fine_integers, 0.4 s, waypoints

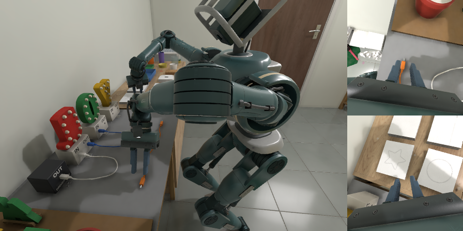R 419 -363 88, 9 -49 -87, -98 -18 -1, 27. L 434 204 59, 17 47 -87, 94 -35 -1, 27. Base. Camera 390 592 481, -16 -84 -52, -98 21 -4
41882,-36257,8790,21125,-17684,5711,2684,43410,20446,5916,-22829,-15805,-6062,2681,0,0,0

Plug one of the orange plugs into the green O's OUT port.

41669,-36558,8661,20951,-17865,5649,2684,43299,20507,1660,-22580,-16085,-6002,2681,-5,0,-1
